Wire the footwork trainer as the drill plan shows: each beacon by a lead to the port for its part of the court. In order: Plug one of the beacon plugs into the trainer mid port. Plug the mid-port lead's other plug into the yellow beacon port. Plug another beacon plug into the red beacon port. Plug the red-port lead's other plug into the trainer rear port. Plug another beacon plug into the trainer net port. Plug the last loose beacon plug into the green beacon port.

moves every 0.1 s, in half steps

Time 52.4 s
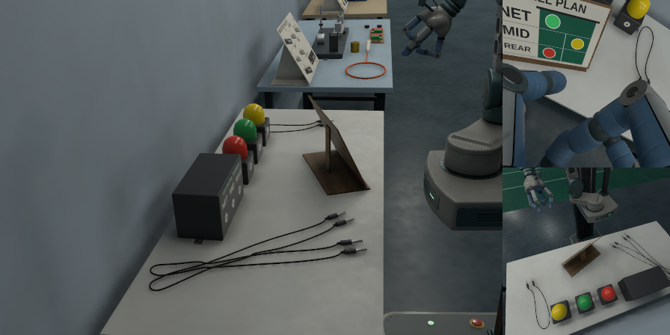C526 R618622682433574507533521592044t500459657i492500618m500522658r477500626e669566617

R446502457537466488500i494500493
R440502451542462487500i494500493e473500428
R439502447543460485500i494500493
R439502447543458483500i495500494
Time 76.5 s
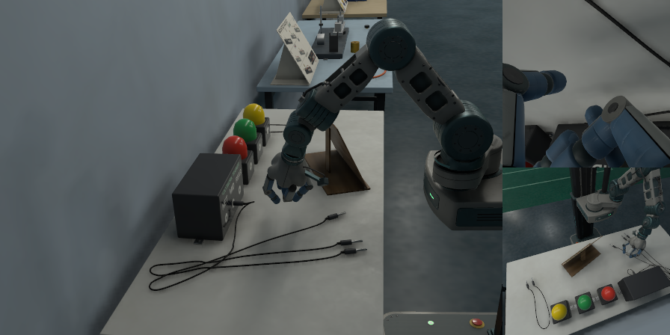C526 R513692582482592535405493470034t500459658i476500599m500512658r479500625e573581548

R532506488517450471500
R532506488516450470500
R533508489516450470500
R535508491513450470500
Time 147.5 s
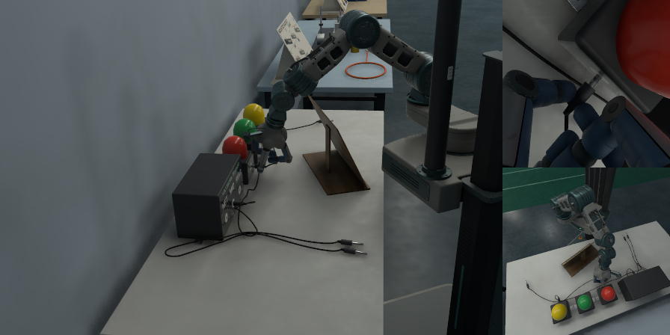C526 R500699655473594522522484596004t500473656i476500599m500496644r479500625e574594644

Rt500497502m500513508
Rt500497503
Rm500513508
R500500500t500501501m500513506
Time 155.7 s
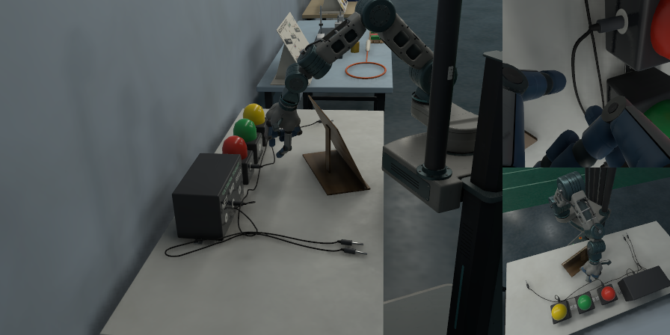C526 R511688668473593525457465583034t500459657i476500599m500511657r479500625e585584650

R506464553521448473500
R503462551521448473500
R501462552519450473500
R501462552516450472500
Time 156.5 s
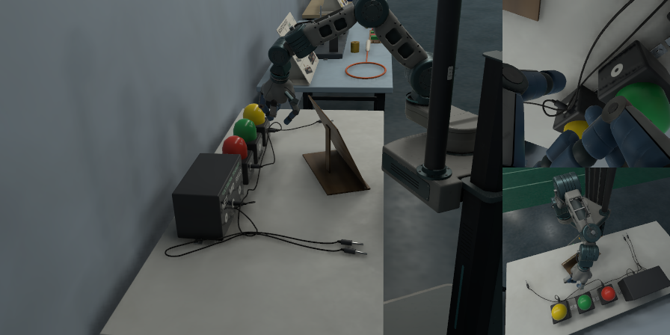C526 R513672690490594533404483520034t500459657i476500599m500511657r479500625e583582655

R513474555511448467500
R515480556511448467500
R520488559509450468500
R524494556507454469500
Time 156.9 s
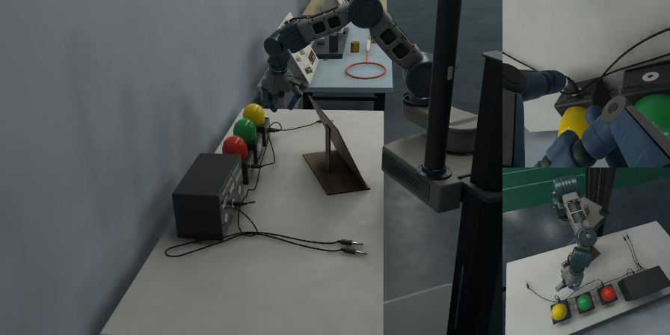C526 R517669702499593536402506482034t500459657i476500599m500511657r479500625e580582658

R518496536506470479500
hold
R502500499502498499500
hold
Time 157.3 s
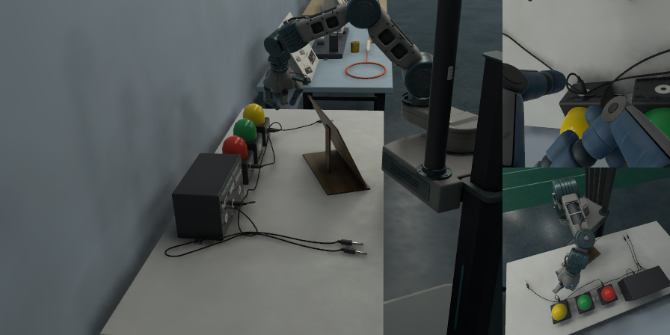C526 R518668705501592538404512473034t500459657i476500599m500511657r479500625e579583659

hold
R509506514500490494500
R520510531502478487500
R533518553502466480500
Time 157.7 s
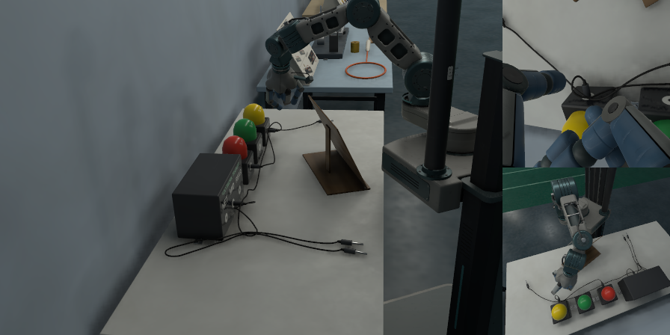C526 R521670710502592539409518463034t500459657i476500599m500511657r479500625e579583660

R542520562502456474500
R546522567503452470500
R549522571503450470500
R550524573501450470500
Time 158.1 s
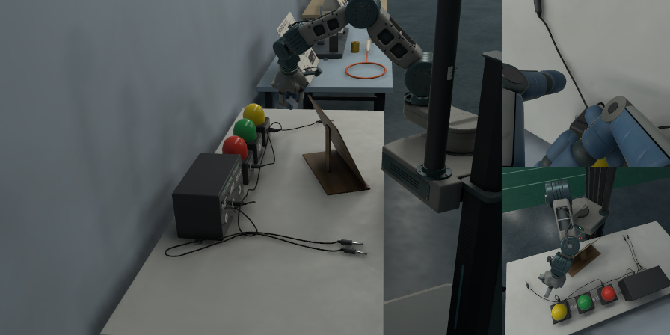C526 R531675724508590542433536435034t500459657i476500599m500511657r479500625e580584666

R552522574501452468500
R552522572500452466500
R550520573500452466500e511520534
R552520574498452467500
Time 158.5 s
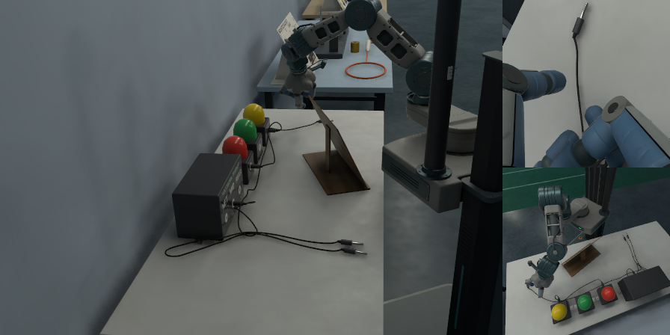C526 R542679740514588545470547417034t500459657i476500599m500511657r479500625e582588674

R553520576498452467500
R552526574498452467500
R549536569498454467500
R541560558496458468500
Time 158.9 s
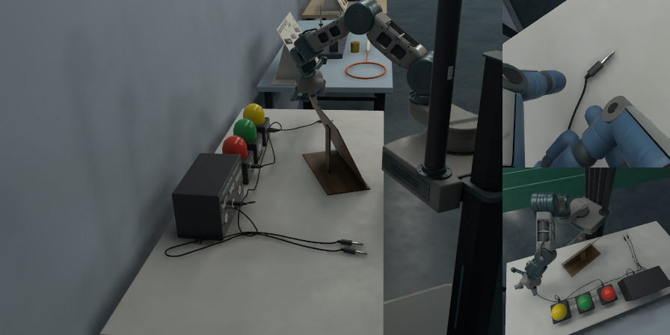C526 R553686755519585549511547413034t500459657i476500599m500511657r479500625e583593682

R531580545496464472500
R516580524498474482500
R506564506499484490500
R501536497
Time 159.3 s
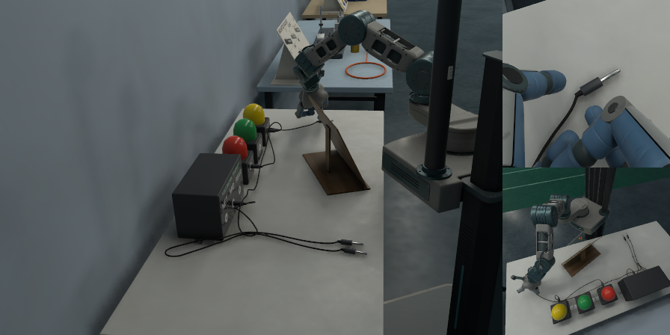C526 R557701760522584550532542415034t500459657i476500599m500511657r479500625e580602688

hold
hold
hold
Rm500489494
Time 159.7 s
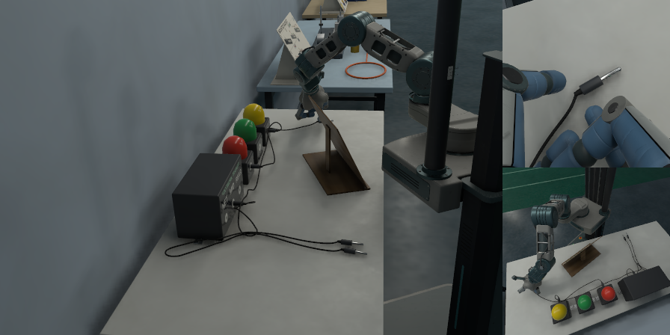C526 R556701760521584550532542415033t500459657i476500599m500511657r479500625e579603688

Rm500486492
hold
Rm500492494
Rm500495495
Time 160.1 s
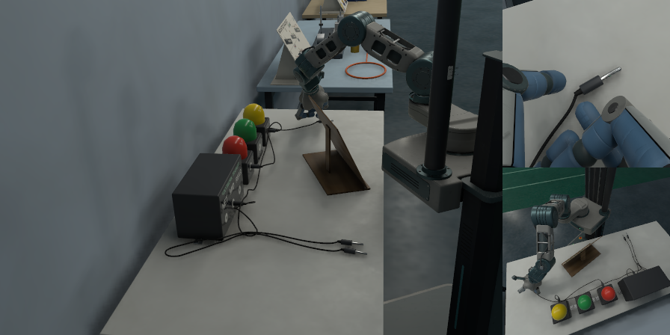C526 R556701760521584550532543415020t500459657i476500599m500497649r479500625e579603688

Rm500496496
Rm500497496
Rm500497496
hold
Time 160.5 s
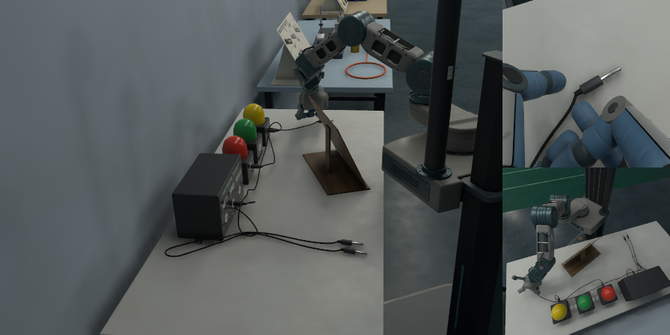C526 R556701760521584550532543415016t500459657i476500599m500493644r479500625e579603688

hold
R508512504500510500500
R514526506502522499500
R517538507502524499500
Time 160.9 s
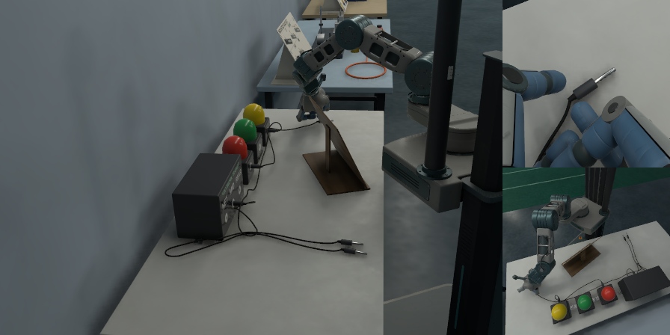C526 R558705760526584548523543413015t500459657i476500599m500493643r479500625e578606689

R512542505500520500500
R509534503500512500500
R503524501
R500510500
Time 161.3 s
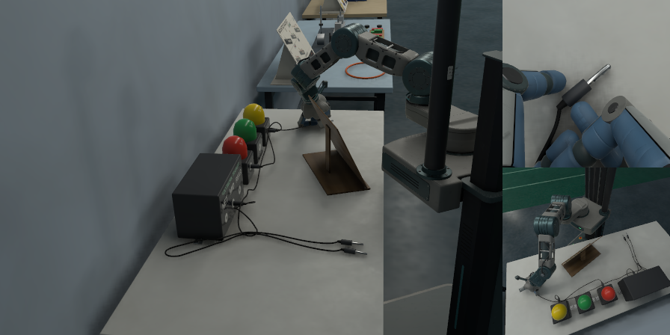C526 R560712761530584546517543411015t500459657i476500599m500493643r479500625e575613691

R500504500
hold
hold
Rt500511500
Rt500514500
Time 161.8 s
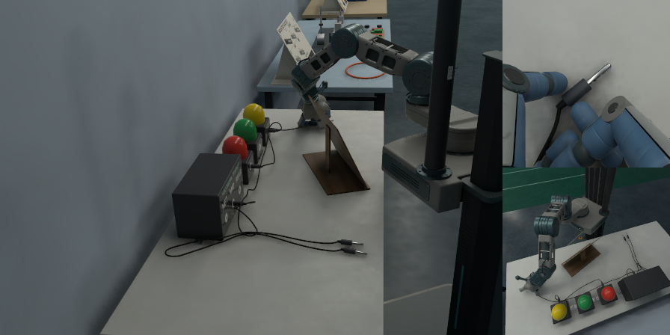C526 R560712761530584546517543411010t500464658i476500599m500493643r479500625e575613691

Rt500513500
Rt500513499
Rt500516497
Rt500518496
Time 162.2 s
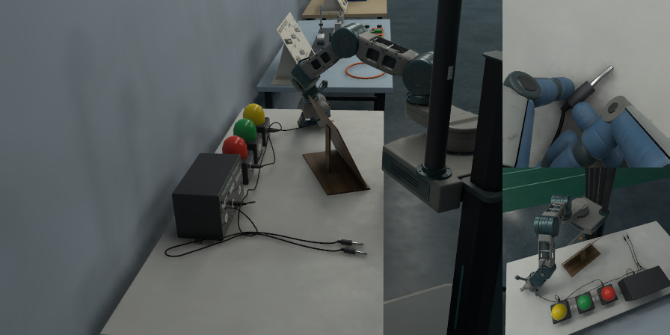C526 R560711761529583547517544412005t500471660i476500599m500495644r479500625e575613691

Rt500521493m500498499
Rt500521490m500495497
Rt500518491m500492495
Rt500514492m500490493
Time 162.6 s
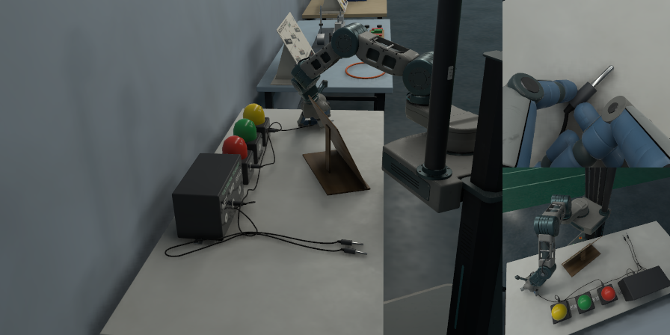C526 R560711761530583547517544412004t500474659i476500599m500497646r479500625e575612691

Rt500512492m500490492
Rt500512493m500489491
R501504497t500514492m500489491
R501488497t500515492m500489491
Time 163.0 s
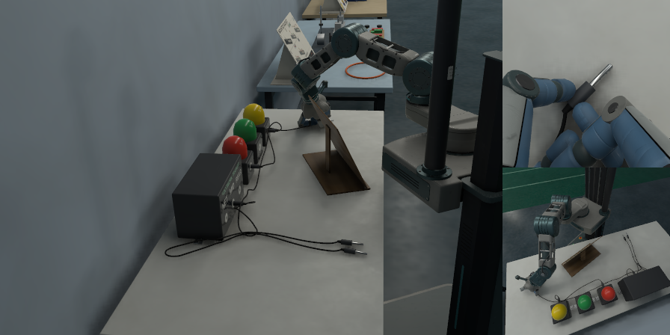C526 R560711761530583547517544412004t500472657i476500599m500495644r479500625e575613691

R502468499t500517492
R500454500t500519493
R500456500
R500474500
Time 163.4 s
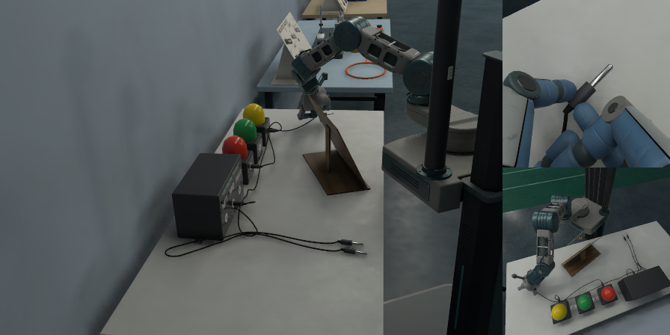C526 R560702761529584546517543411004t500473657i476500599m500496645r479500625e577607689

hold
hold
hold
R488476502499500503500
R475448501495498506500
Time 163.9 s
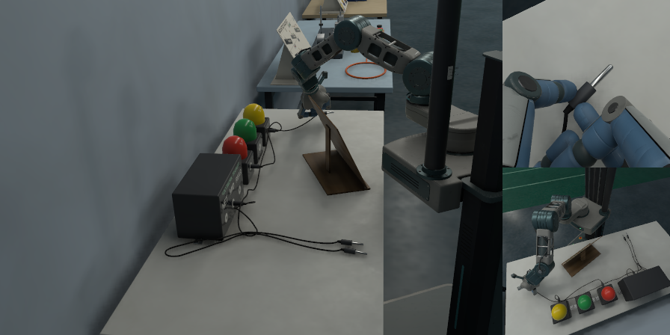C526 R559701761529584546517543411004t500473658i476500599m500496645r479500625e577606689

R456422501492494513500
R444406496489492520500
R432400492485492526500
R427400487484490528500e532468496
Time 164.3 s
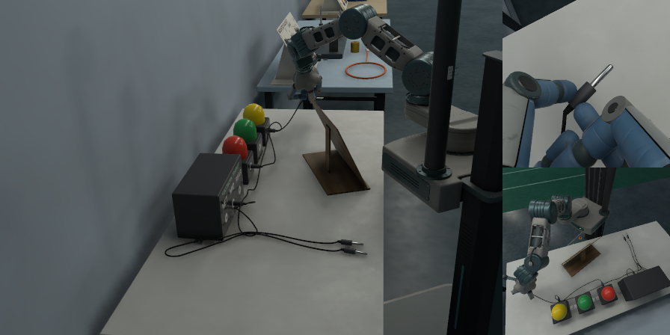C526 R548682760516590541516538409004t500473658i476500599m500496645r479500625e581596687

R422404486482488531500e534474500
R426404483481490533500
R427404474480490536500
R431406461480494536500
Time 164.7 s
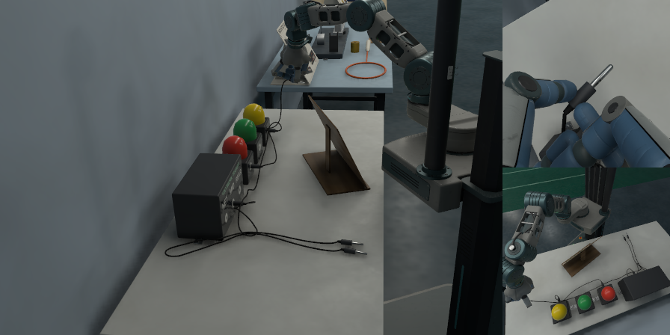C526 R531662756491595529515530406004t500473658i476500599m500496645r479500625e587591687

R439408446478514536500
R441414430475536535500
R447424416475550529500
R453432410477558522500
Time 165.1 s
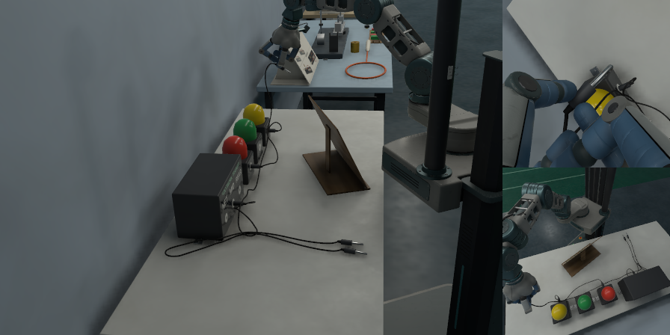C526 R518644742474595519488517402004t500473658i476500599m500496645r479500625e592585684

R461444407478564517500
R464456411478564515500
R468466418479564513500
R473472420478564511500
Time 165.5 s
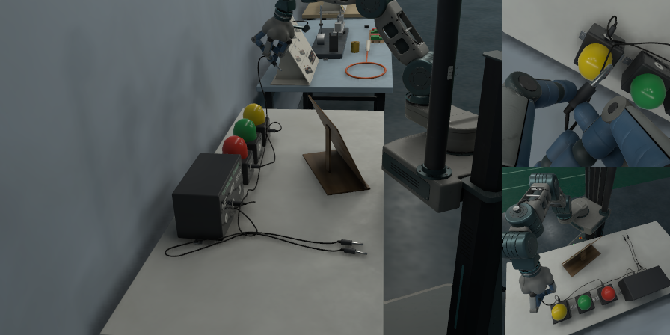C526 R511634723471594518444499417004t500473658i476500599m500496645r479500625e590579674

R476480422480564510500
R478486429483560512500
R488494455488538508500
R497498484494514502500
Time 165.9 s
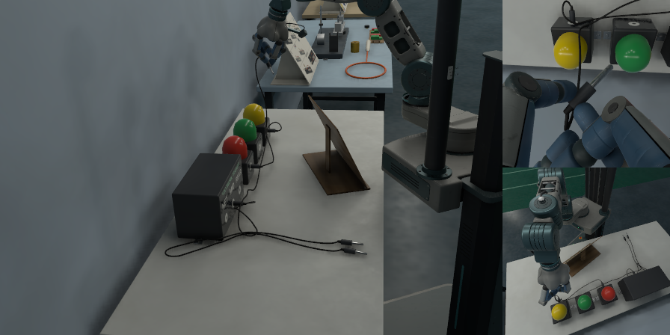C526 R506631709471594518417485446004t500473658i476500599m500496645r479500625e590576666

hold
hold
hold
R496500489497512503500
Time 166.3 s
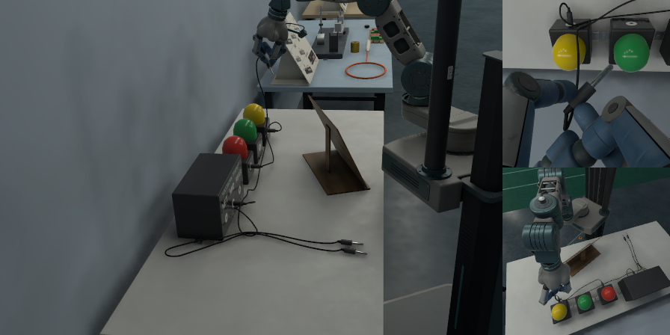C526 R506631709472594518417485447004t500473658i476500599m500496645r479500625e589576667

R494502475492528507500
R490502453487544510500
R489504438485554511500
R487504433482560510500
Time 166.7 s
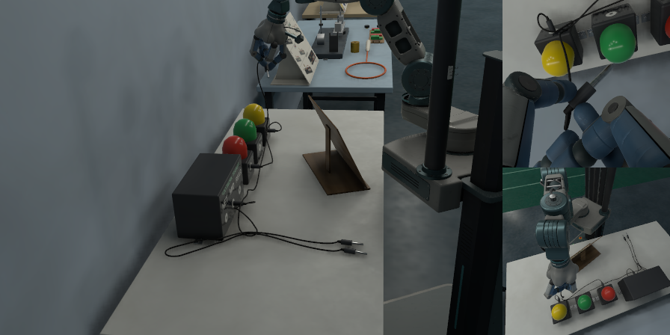C526 R504632701471594518406476475004t500473658i476500599m500496645r479500625e590575662

R489504430480560510500
R491506430481560512500
R493506431481562512500e503500476
R493508429480562510500
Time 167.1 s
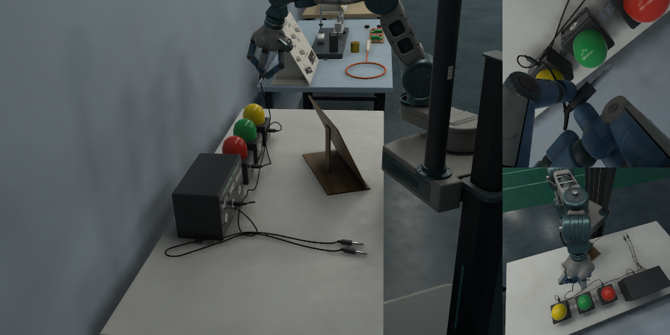C526 R502633686471594518408467522004t500473658i476500599m500496645r479500625e591573656

R493512431480562510500
R495514430480560510500
R499520429481560512500
R501526430481562512500
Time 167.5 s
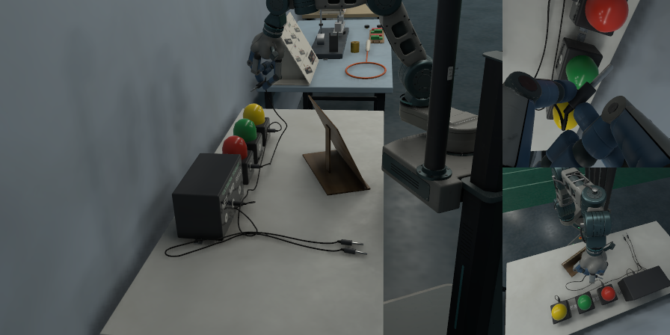C526 R501636671471594518430467563004t500473658i476500599m500496645r479500625e591573651

R503532430478562511500
R507542427476560512500
R508552426475558514500
R512562423475558514500
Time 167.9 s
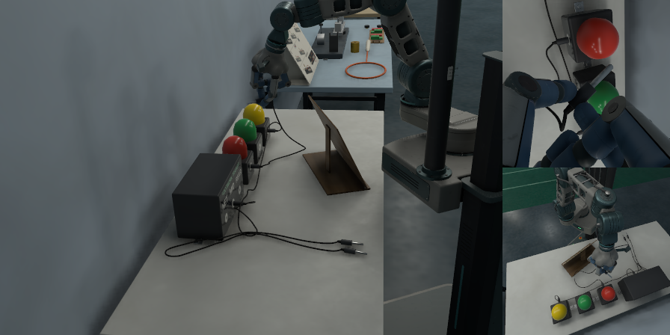C526 R502645655470594516468475591004t500473658i476500599m500496645r479500625e592573647

R513572421473558513500
R514580418474554510500
R514582418476546510500
R512584417480530508500
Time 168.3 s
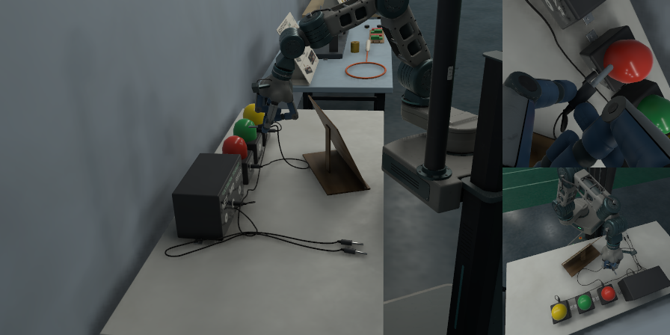C526 R505661638468594511508491599004t500473658i476500599m500496645r479500625e591574643

R506586419485516505500
R500590425490506503500
R493596431494500502500e455542464
R487600443
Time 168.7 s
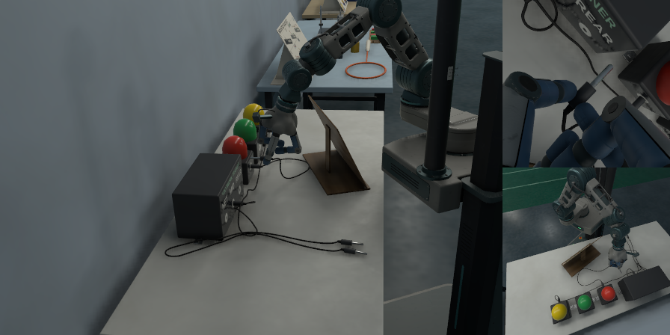C526 R505681622466594507515499599004t500473658i476500599m500496645r479500625e584580636

R483598457497498503500
R482584468
R486562481
R491532492
